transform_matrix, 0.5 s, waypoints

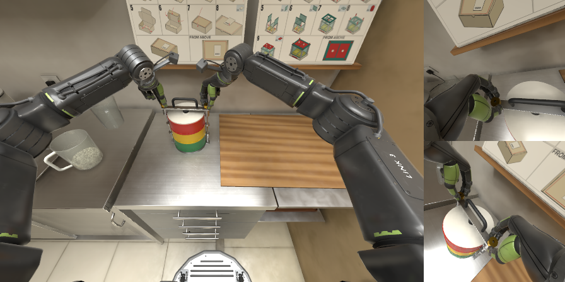R 622 19 224, -9 17 -98, 89 45 -1, 17, tips 14 33 123, 24 64 125, 6 64 125, -10 40 64, -21 39 57. L 632 197 226, 9 -17 -98, -89 -46 0, 16, tips 17 -33 124, 23 -63 124, 6 -64 125, -10 -40 63, -21 -39 58. Base. Head 0 46. Camera 107 1 549, 69 0 -72, 0 -100 0
right matrix: -0.440 0.893 -0.091 0.622 0.878 0.449 0.167 0.019 0.190 -0.006 -0.982 0.224; gripper: 0.017; thumb: 0.014 0.033 0.123; index: 0.024 0.064 0.125; middle: 0.006 0.064 0.125; ring: -0.010 0.040 0.064; little: -0.021 0.039 0.057
left matrix: 0.451 -0.888 0.088 0.632 -0.871 -0.459 -0.173 0.197 0.194 0.001 -0.981 0.226; gripper: 0.016; thumb: 0.017 -0.033 0.124; index: 0.023 -0.063 0.124; middle: 0.006 -0.064 0.125; ring: -0.010 -0.040 0.063; little: -0.021 -0.039 0.058
base: 0.000 0.000 0.000
head: 0.000 0.800

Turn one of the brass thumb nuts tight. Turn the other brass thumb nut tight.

right matrix: 0.416 0.906 0.073 0.620 0.889 -0.422 0.175 0.021 0.190 -0.008 -0.982 0.224; gripper: 0.002; thumb: 0.018 0.051 0.116; index: 0.022 0.053 0.121; middle: 0.005 0.054 0.121; ring: -0.010 0.040 0.059; little: -0.021 0.041 0.053
left matrix: -0.403 -0.911 -0.084 0.630 -0.893 0.412 -0.179 0.199 0.198 0.002 -0.980 0.226; gripper: 0.001; thumb: 0.016 -0.053 0.117; index: 0.022 -0.053 0.121; middle: 0.006 -0.053 0.121; ring: -0.010 -0.040 0.058; little: -0.021 -0.040 0.053
